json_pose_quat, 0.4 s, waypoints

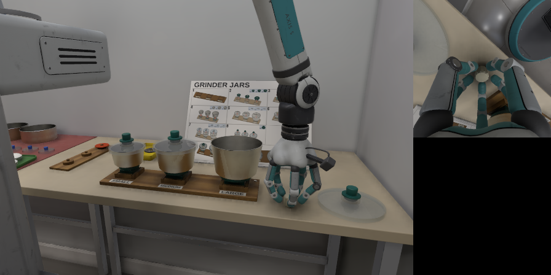R 378 -424 29, 0 0 -100, 26 97 0, 37, tips 0 -27 146, 25 -8 146, 16 21 147, -16 21 146, -25 -8 147. Base. Camera -237 -368 346, 93 23 -27, 24 -97 -1
{"arm": {"position": [0.378, -0.424, 0.029], "rotation": [0.001, 0.130, 0.992, -0.001], "gripper": 0.037, "thumb": [0.000, -0.027, 0.146], "index": [0.025, -0.008, 0.146], "middle": [0.016, 0.021, 0.147], "ring": [-0.016, 0.021, 0.146], "little": [-0.025, -0.008, 0.147]}, "base": [0.000, 0.000, 0.000]}

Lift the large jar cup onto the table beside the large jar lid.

{"arm": {"position": [0.378, -0.424, 0.069], "gripper": 0.055, "thumb": [0.000, -0.037, 0.146], "index": [0.036, -0.011, 0.146], "middle": [0.022, 0.030, 0.147], "ring": [-0.022, 0.030, 0.146], "little": [-0.036, -0.011, 0.147]}}
